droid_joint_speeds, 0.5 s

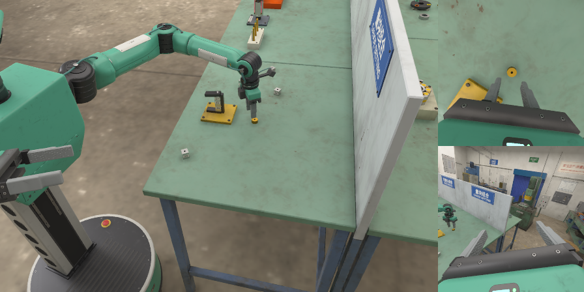R joints 68 43 -14 133 -112 74 9, 500 -171 506, 76 65 -7, 62 -68 38, 110. L joints 75 79 -78 89 -94 85 49, 542 604 60, 4 1 -100, 64 -77 2, 44. Torso joints 569. Base. Camera 935 -409 916, -35 63 -69, 90 43 -6

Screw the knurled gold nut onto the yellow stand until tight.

[0.00, 0.00, 0.00, 0.00, 0.00, 0.00, 0.00, 0.00, -0.02, -0.04, -0.01, -0.07, 0.04, 0.03, 0.00, 0.60, 0.000, 0.000, 0.000, 0.000]
